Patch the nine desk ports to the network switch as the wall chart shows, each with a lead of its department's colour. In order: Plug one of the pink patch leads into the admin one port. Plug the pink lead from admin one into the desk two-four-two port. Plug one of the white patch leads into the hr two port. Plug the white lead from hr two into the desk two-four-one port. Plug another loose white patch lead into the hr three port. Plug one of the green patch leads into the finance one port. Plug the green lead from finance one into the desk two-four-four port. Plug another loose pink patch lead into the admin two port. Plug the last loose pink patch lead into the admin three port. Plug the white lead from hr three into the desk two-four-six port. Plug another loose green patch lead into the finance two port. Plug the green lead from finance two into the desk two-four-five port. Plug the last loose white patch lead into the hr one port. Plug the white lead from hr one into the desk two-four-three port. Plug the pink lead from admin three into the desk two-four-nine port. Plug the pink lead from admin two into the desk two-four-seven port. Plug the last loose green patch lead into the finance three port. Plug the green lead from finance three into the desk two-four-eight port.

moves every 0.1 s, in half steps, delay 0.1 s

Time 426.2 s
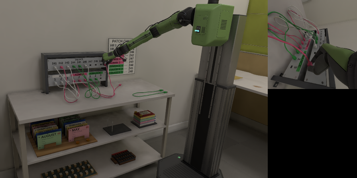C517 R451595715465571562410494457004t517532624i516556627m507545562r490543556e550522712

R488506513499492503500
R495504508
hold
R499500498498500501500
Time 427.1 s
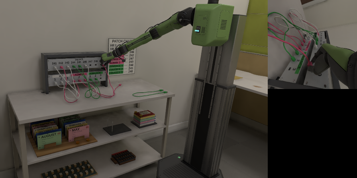C517 R448597717460572557414492450004t517532624i516556627m507545562r490543556e550525711

R499500503504492500500t501528489i506470486
R500500504506490500500t501526490i506471487
R499500503506490500500t501524491i505472488
Rt502523491i505473488
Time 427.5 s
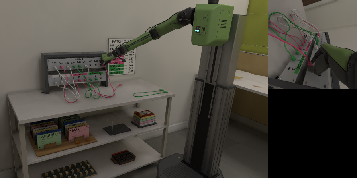C517 R448597718457570557416494445004t515532624i516556627m507545562r490543556e550525711

R500500500500498500500t502523492i505474489
Rt502522492
Rt503522492i504476490
hold
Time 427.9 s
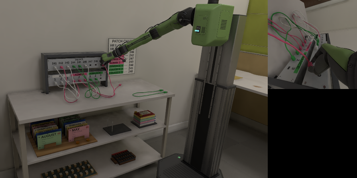C517 R448597718456570557417494444004t514531624i516556627m507545562r490543556e550526711

hold
hold
R500498504498504501500t503521492
R498498507494506502500t504521493
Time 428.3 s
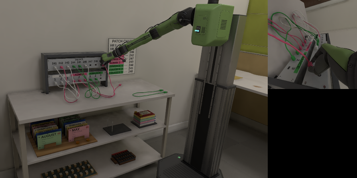C517 R448597718457570557417494444004t514532624i517556627m507545562r490543556e550526711

R500498504
R500498500498502501500
hold
Ri503477491
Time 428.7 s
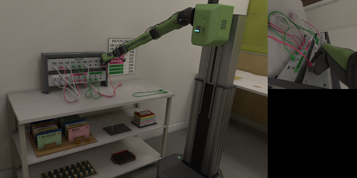C517 R447597719458571556416492447005t515531624i517556627m507545562r490543556e550525711

hold
hold
hold
R499500503
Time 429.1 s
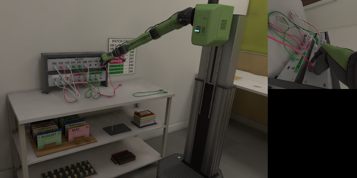C517 R447597719458571556416492447004t515531624i518556627m507545562r490543556e550525711

hold
R498500505503500501500
R497498508t505522492
R495500508
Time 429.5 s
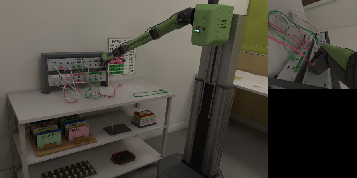C517 R447597720457570557416492447004t515531624i518556627m507545562r490543556e550526710

R497500508
R498500505
R500500504500500500500
hold
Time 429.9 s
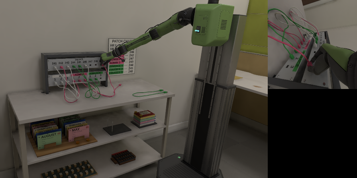C517 R446597721457570557416492447004t517531624i518556627m507545562r490543556e550527710

hold
hold
Rt504531487i504468484m500500501
Rt505536482i506463479
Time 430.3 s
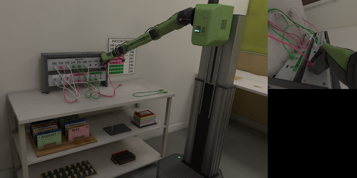C517 R446597721457570557416492446004t517531624i518556627m507545562r490543556e550527710

Rt506537482i507462479
hold
Rt505535483
hold
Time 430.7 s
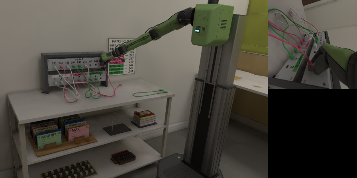C517 R446597721457570557416492446003t517533624i516557627m507545563r490543556e550527710

R500500504
R498500511
R496500519501502502500
R494502524503502501500
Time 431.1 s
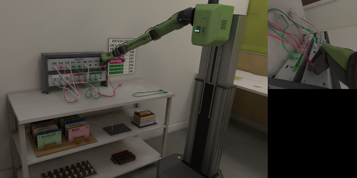C517 R446597721456570557416491446003t517533624i516557627m507545563r490543556e550527710

R493502531503502503500
R492502535
R491504538503502503500t501534484i508460477
R490506536
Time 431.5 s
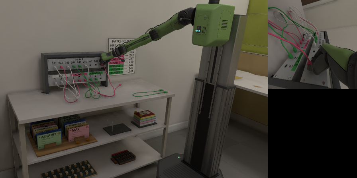C517 R445596722455569557417490446003t520533623i516557627m507545563r490543556e549528709

R491506533
hold
hold
R494504524
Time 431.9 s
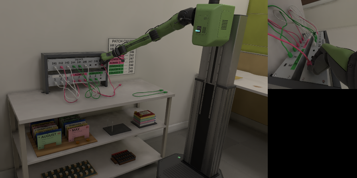C517 R445596724454568557417490446003t519533624i517557627m507545563r490543556e549529708

R495504521t500523491i504472487
R498504507501502497500t500506498i501493498
R500504496t500499500i500501500
R500504496t500498500i500502500
R501502497t501497500i500503500
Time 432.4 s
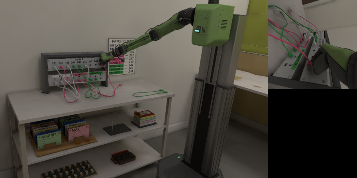C517 R445597723456569558416491446005t519532624i517559627m507545563r490543556e550528709

R500500496t500495500i499505499m500500501r500500501
R500498494t498493501i498510498m500498504r500499505
Rt497497500i498507498m500497505
Rt497501500i499503499m500500505r500499505
